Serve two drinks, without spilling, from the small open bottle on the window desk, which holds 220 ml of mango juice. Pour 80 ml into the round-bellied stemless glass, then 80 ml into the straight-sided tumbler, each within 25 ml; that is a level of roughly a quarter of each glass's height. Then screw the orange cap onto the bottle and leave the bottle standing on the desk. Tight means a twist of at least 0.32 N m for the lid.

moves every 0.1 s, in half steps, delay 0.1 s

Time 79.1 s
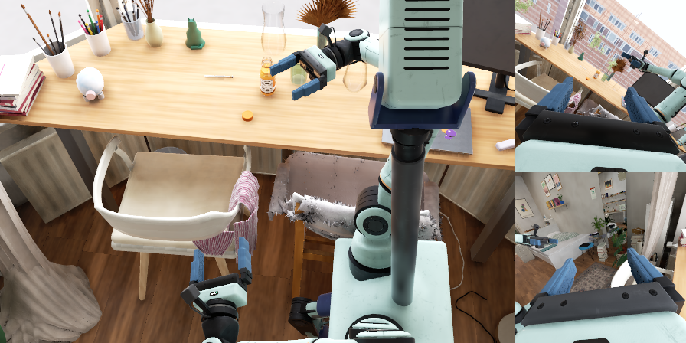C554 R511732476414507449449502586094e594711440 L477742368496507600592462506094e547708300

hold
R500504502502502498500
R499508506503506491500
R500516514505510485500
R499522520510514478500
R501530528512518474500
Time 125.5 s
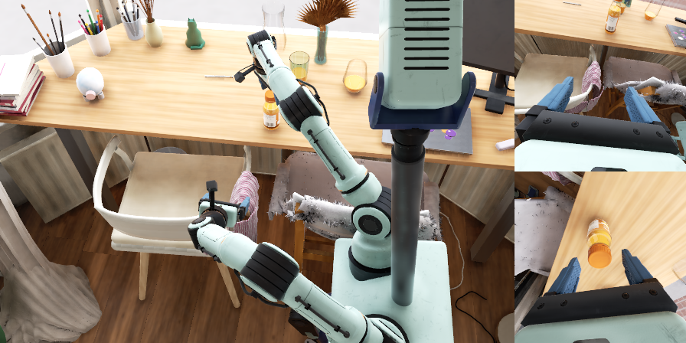C554 R505804537515598510446500584076e522740461 L474806439519557580597500477094e502728346

R505436491507500503500
R509420482513500506500
R517418469520500511500
R521428460525500514500
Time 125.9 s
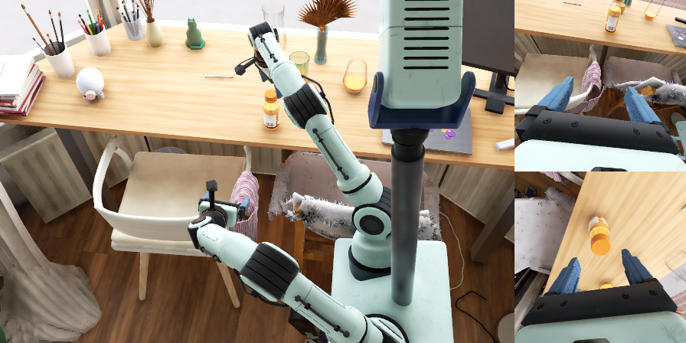C554 R506793535512598515446495584076e525734458 L474806439519557580597500477094e502728346

R522446462525500514500
R517462469520500511500e572432449
R509480482
hold
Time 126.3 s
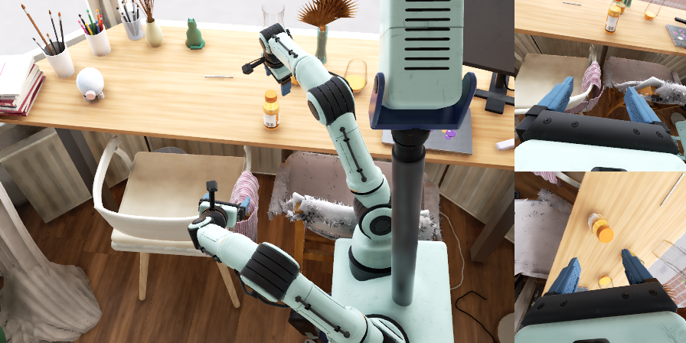C554 R510783529505596528447478582076e538717446 L474806439519557580597500477094e502728347

hold
hold
hold
hold
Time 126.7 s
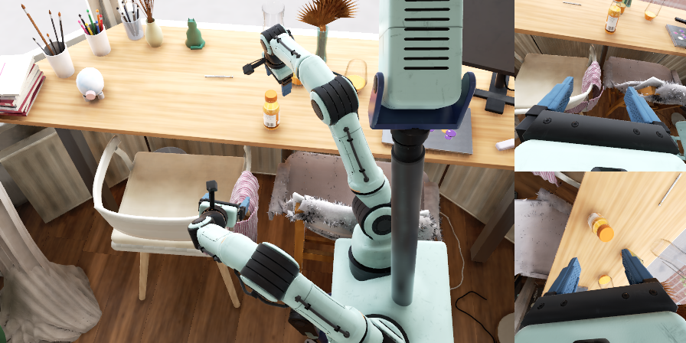C554 R510783529505596529447478582076e540716445 L474806439519557580597500477094e503728346

hold
hold
R500500500
hold
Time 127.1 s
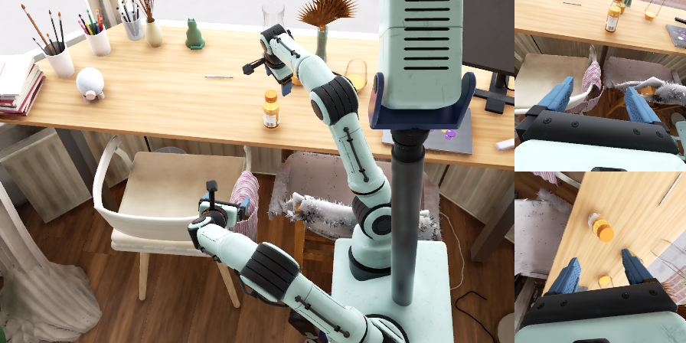C554 R510783529505596529447478582076e540716445 L474806439519557580597500477094e503728346

hold
hold
hold
hold
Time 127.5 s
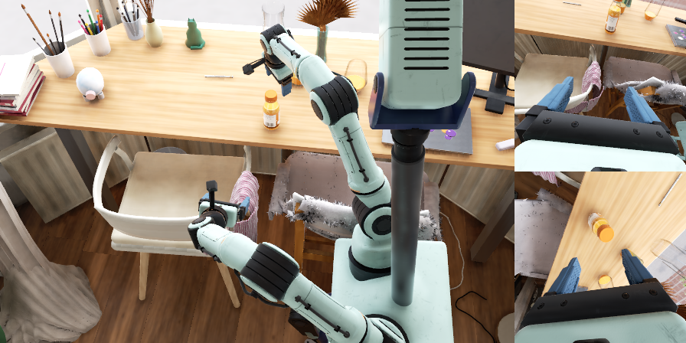C554 R510783529505596529447478582076e540716445 L474806439519557580597500477094e503728346

hold
hold
hold
hold
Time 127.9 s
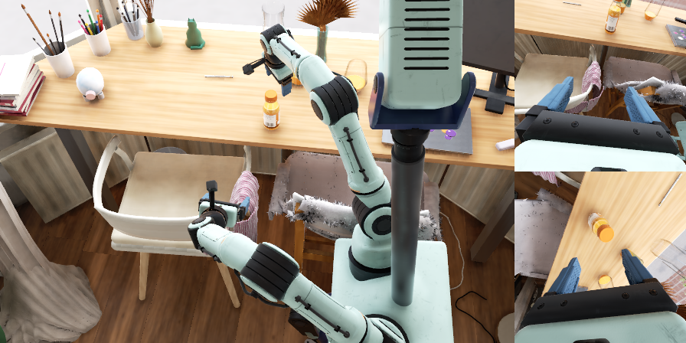C554 R510783529505596529447478582076e540716445 L474806439519557580597500477094e503728346

done
